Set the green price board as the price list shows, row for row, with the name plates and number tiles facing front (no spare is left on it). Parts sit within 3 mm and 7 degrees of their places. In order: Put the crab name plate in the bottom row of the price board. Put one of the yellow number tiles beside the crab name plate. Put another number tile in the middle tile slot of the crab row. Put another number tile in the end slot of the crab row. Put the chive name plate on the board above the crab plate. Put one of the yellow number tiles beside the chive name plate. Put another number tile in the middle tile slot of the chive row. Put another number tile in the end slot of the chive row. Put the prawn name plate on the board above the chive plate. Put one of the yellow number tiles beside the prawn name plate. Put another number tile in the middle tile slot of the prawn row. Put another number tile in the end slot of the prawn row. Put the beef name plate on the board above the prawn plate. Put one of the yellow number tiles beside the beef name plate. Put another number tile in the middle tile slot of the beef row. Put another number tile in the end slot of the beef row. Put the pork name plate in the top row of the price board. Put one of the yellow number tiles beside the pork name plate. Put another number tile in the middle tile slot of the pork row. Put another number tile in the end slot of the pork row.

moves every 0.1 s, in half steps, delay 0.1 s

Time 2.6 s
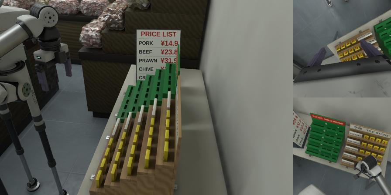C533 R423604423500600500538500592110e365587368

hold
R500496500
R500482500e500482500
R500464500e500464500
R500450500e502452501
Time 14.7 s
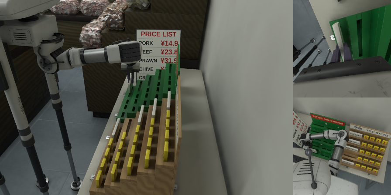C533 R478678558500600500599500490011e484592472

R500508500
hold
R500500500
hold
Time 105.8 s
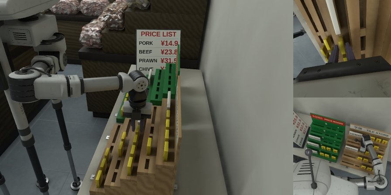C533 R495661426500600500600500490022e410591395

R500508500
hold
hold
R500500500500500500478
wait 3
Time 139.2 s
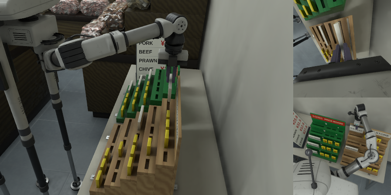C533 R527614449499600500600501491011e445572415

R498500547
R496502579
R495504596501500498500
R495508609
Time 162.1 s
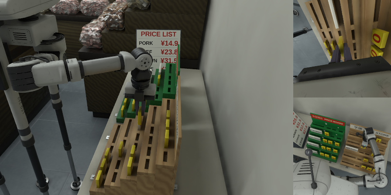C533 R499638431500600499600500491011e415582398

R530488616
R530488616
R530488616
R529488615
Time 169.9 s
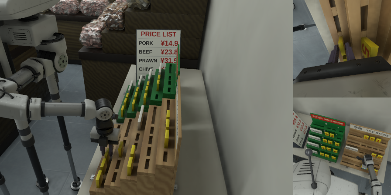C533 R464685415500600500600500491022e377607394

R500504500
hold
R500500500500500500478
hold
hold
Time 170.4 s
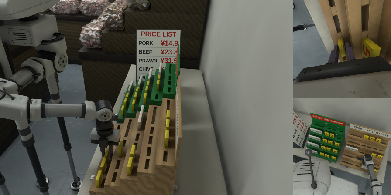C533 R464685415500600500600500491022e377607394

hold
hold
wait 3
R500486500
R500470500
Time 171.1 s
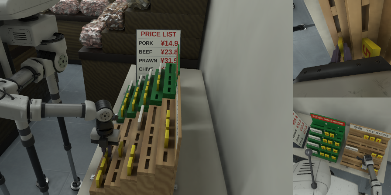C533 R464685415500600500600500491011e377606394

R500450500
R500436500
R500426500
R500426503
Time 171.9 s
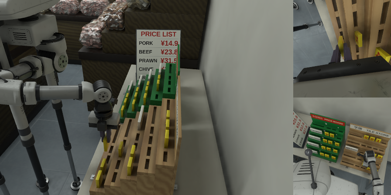C533 R464664415500600500600500491011e376595395

hold
hold
R512490517
R525478536
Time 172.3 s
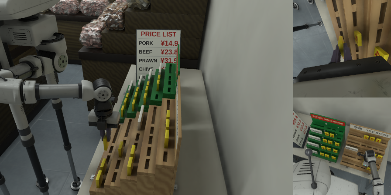C533 R465663416500600500600500491011e377594395

R542466559
R554462574e576486491
R560460586
R563460588
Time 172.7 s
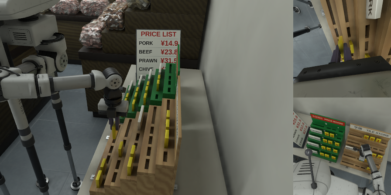C533 R473657427500600500600500491011e386592394

R564460590
R564462590
R563462591
R561460590
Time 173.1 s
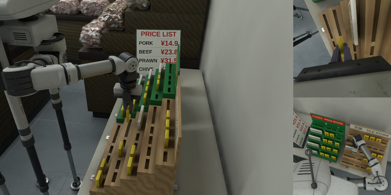C533 R487648448499600500600501491011e413585397

R561460590501500498500
R561460590
R561460590
R563462588
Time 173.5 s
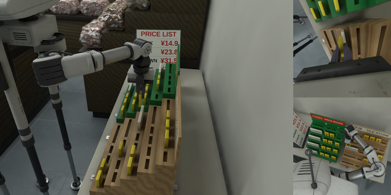C533 R498641464500600500600500491011e428581402

R563464588
R563470588501500498500
R558490585
R549514573
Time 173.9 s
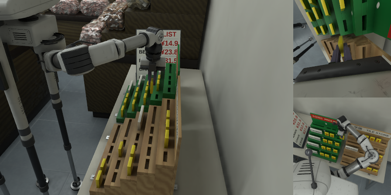C533 R511634482500600500600500491011e447577414

R532540543
R513556516
R502550501
R500534500
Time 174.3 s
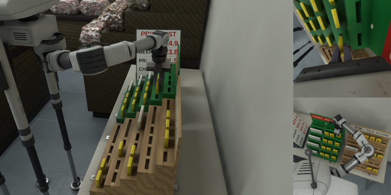C533 R516643490500600500600500491011e457580421

R501518498
hold
hold
R500500500
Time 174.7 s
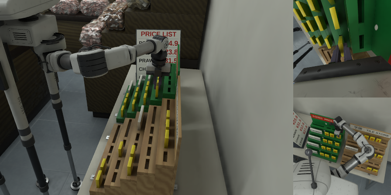C533 R516646490500600500600500491011e457582421

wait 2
R500504500
R500508497
R500516497
R500520500
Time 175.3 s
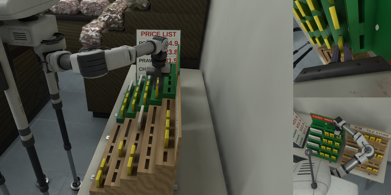C533 R516648489500600500600500491011e457583421

R500524500
R500522500
R500514500
R500506500
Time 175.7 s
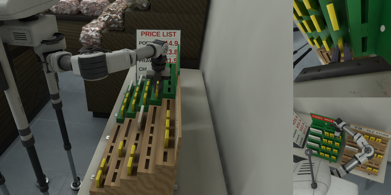C533 R516652489500600500600500491011e458585420

hold
hold
R500502500500500500511
hold
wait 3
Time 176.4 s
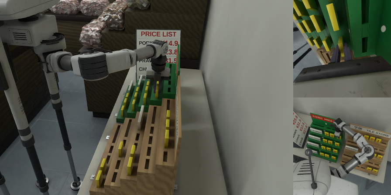C533 R516652489500600500600500491022e458585421

hold
R500486500
R500464500
R493444489
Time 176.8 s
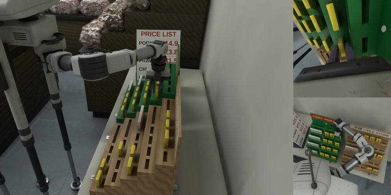C533 R516650489500600500600500491022e457583421

R481436469
R469450442
R460480419
R452508406
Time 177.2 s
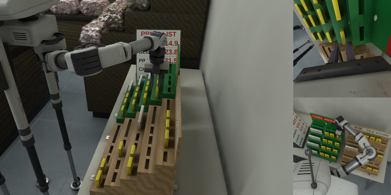C533 R512639481500600500600500491022e447579414

R449524403
R451530407
R456532414499500502500
R465538429
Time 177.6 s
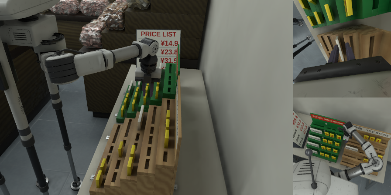C533 R503643464501600500600499491022e434581405

R477544451
R487542474
R495534491
R498522499
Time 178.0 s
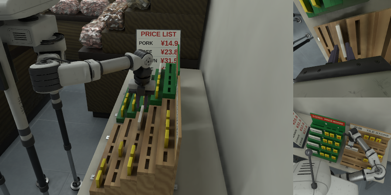C533 R498651454500600500600500491022e425586400

R500512500
hold
hold
hold
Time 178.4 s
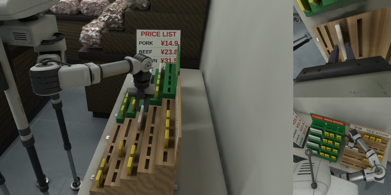C533 R498654454500600500600500491022e425587400

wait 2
R500502497
R498506493
R498510493
R498512496
R501516498
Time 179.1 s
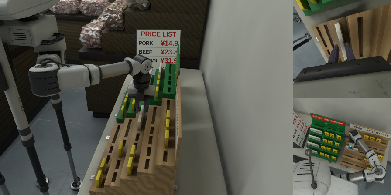C533 R497655452500600500600500491022e424588399

R500520500
R500514500
R500506500
hold
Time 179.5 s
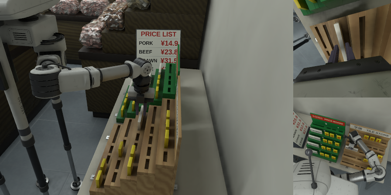C533 R497659452500600500600500491022e425589399

R500500500500500500478
hold
hold
hold
hold
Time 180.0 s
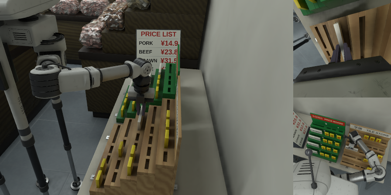C533 R497659452500600500600500491011e425589399

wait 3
R500486500
R500470500
R502450501
R500436503
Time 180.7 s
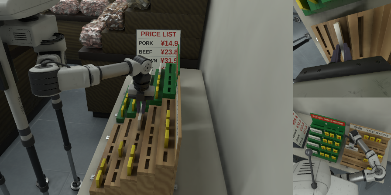C533 R497653452500600500600500491011e424587399

R499426502
R499426502
R500442500
R500460500
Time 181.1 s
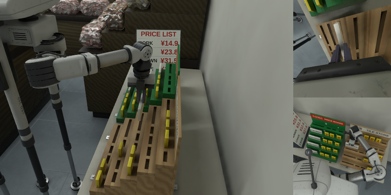C533 R497639453500600500600500491011e423580401

R500482500
hold
R500500500
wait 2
R508492519
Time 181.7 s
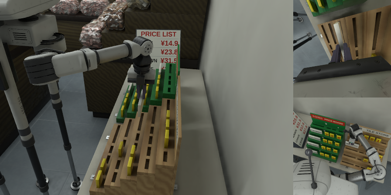C533 R497637453500600500600500491011e423579401

R518484545
R530476572
R536474590
R540474601
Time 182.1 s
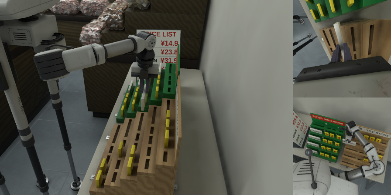C533 R502633463500600500600500491011e430577404

R542476605501500498500e591510549
R542476605e590518554
R542478605
R542476605
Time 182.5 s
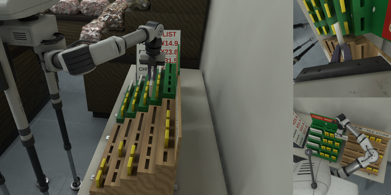C533 R511628486500600500600500490011e452576419

R542474605
R542476605
R542476605
R542476605
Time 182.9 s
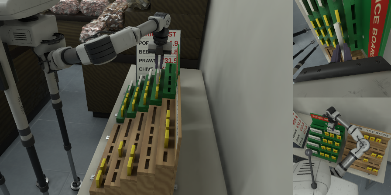C533 R520623508500600499600500490011e466573436

R542476605
R540476604501500498500
R542476605
R542478605
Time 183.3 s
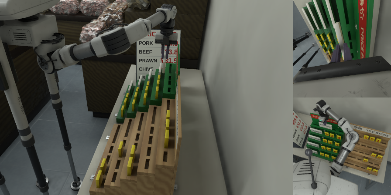C533 R527619526500600499600500490011e473572451

R540484604
R539506595501500498500
R533528580
R523550549
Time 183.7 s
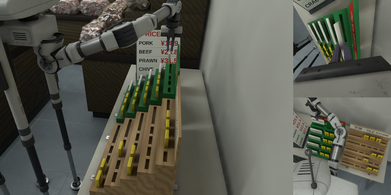C533 R535618547500600499600500490011e480573475

R511558519
R503550500
R500534497
R501518498
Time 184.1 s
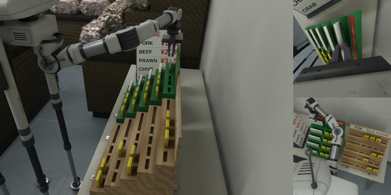C533 R537628551500600500600500490011e482579480

R500508500
hold
hold
hold
R504502495
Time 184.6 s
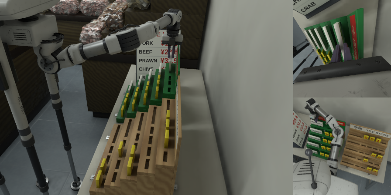C533 R537630551500600500600500491011e482580479

R507506491
R506506492
R502506497
R500512500
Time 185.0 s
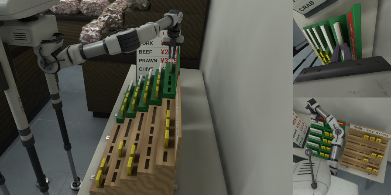C533 R538631550500600500600500491011e482581479

R500520500
R500522500
R500522500
hold
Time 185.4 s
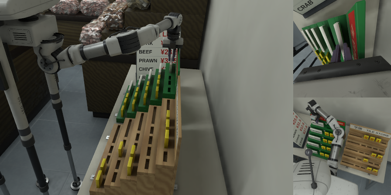C533 R538635550500600500600500491011e483582478

hold
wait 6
R501500498500500500511
hold
hold
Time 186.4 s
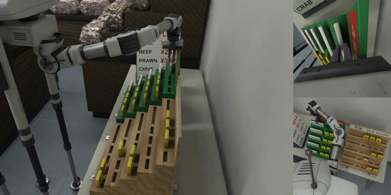C533 R538636550500600500600500490011e483583478

hold
hold
hold
R496486499
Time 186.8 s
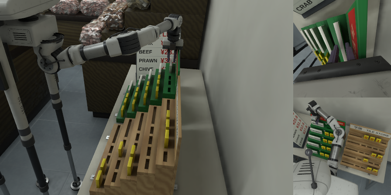C533 R538636550500600500600500490022e483583478

R491462498
R486446476
R479446440
R478460409
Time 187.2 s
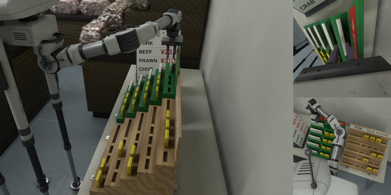C533 R535627545500600500600500491022e481578472

R482476391
R484490385499500502500
R487498382
R487500382
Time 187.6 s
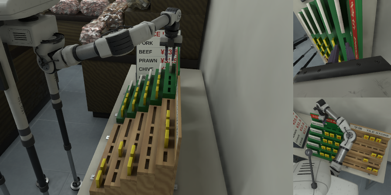C533 R532624525500600500600500491022e477575457

R488500383
R488500383
R488500383
R487500382
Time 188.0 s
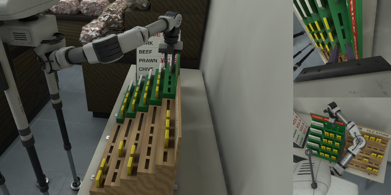C533 R530624501500600500600500491022e468575438

R487500382
R488498383
R488500383
R488500383
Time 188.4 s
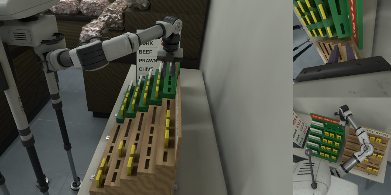C533 R527623474500600501600500491022e454577421

R488498383
R488498383497500500500
R488498383
R487500382
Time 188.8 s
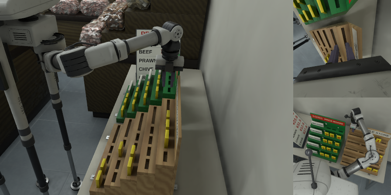C533 R525623453500600500600500491022e446578413

R487500382
R487500382
R488498383
R488498383
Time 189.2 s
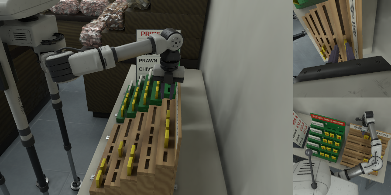C533 R522623426500600500600500491022e435580406

R488498383
R489502386
R490506390
R498516406
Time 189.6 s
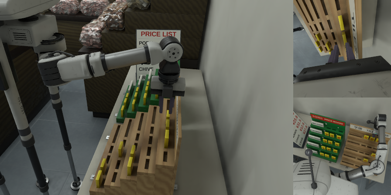C533 R520623405500600500600500491022e432582404

R505528433
R511534463
R510532485
R507524498
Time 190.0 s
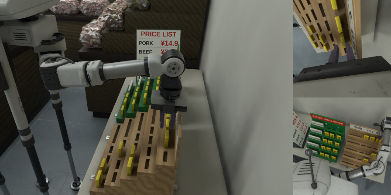C533 R521629393500600500600500491022e432585403

R503512500
hold
R500500500
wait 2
R498510499
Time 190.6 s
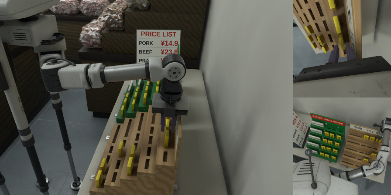C533 R522631393500600500600500491022e433586403

R498518499
R498526499
R500526500
R500518500
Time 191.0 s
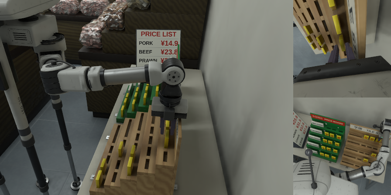C533 R521635393500600500600500491022e432588402

hold
hold
R500500500500500500478
hold
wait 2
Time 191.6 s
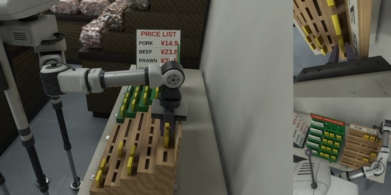C533 R522636393500600500600500491015e432589402

hold
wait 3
R500486500
R500470500
R500450500
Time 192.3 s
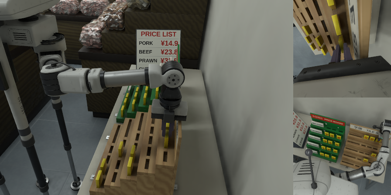C533 R522635393500600500600500491011e432588402

R502436501
R500426503
R499426502
R499442502
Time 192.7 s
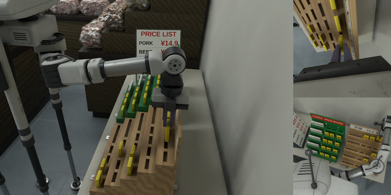C533 R522624393500600500600500491011e434583404

R500462500
R500482500
R500492500
hold
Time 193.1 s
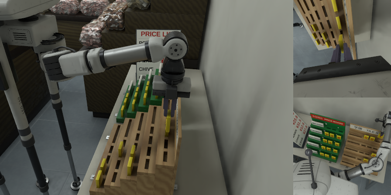C533 R522615393500600500600500491011e435578406

R500500500
hold
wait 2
R503498522
R505496548
